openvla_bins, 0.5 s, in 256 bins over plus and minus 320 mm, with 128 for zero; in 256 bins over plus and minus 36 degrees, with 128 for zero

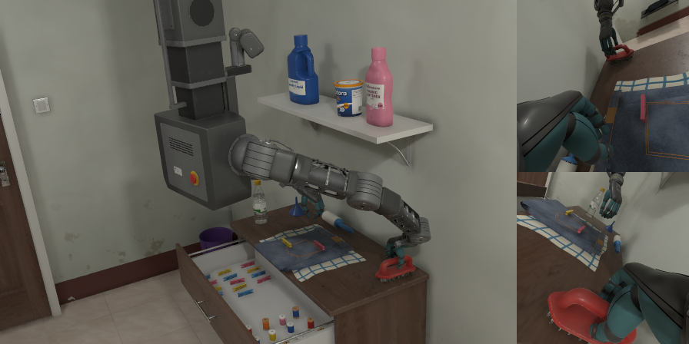R 514 339 1979, 5 90 43, -33 -39 86, 37, tips 15 21 124, 21 72 125, 4 73 125, -12 73 122. L 233 189 2291, 7 94 34, -89 -10 45, 16, tips 15 -31 125, 21 -62 125, 4 -62 125, -12 -63 122. Base. Camera 1094, -9 -94 -34

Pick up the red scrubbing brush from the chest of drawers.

128 130 129 128 128 128 47 128 133 127 128 125 127 128 127 127 128 128 128 128 128 128 128 128 128 43 128 128 128 128 128 128 128 128 128 128 128 128 128 128 128
